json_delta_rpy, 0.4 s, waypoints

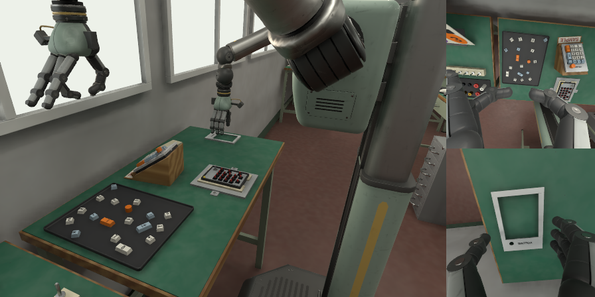R 484 -331 56, -1 2 -100, 3 100 2, 105, tips 0 -62 145, 23 60 147, 0 60 147, -23 60 146. L 540 337 332, 0 0 -100, 0 -100 0, 25, tips 0 22 129, 23 -101 131, 0 -20 130, -23 -103 129. Base. Camera 51 759 479, 33 -85 -41, -93 -38 3

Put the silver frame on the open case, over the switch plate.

{"right": {"position": {"x": 6.8, "y": -0.4, "z": -42.4}, "rotation": {"roll": 0.0, "pitch": 0.0, "yaw": 0.5}, "thumb": {"thumb_x": 0.0, "thumb_y": 0.1, "thumb_z": -0.4}, "index": {"index_x": 0.0, "index_y": 0.2, "index_z": -0.2}, "middle": {"middle_x": 0.0, "middle_y": 0.7, "middle_z": -0.1}, "ring": {"ring_x": 0.0, "ring_y": -0.5, "ring_z": 0.5}}, "left": {"position": {"x": -0.5, "y": 0.3, "z": 0.1}, "thumb": {"thumb_x": 0.0, "thumb_y": -0.1, "thumb_z": -0.5}, "index": {"index_x": 0.0, "index_y": -2.3, "index_z": -2.3}, "middle": {"middle_x": 0.0, "middle_y": -0.3, "middle_z": 0.1}, "ring": {"ring_x": 0.0, "ring_y": -0.1, "ring_z": -0.1}}, "base": {"forward": 0.0, "left": 0.1, "turn_left": 0.0}}
